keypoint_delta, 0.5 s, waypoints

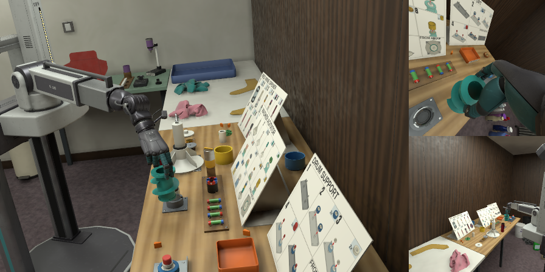R -197 603 1255, 1 100 0, 49 -1 -87, 72, tips 15 5 123, 24 91 122, 6 91 123, -8 28 65, -17 31 57. Base. Camera 1555, -4 37 93, 99 10 0

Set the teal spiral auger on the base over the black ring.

R504440628510498491488500513t503540492i498480501m500479497r500501498l500500501 B500500500
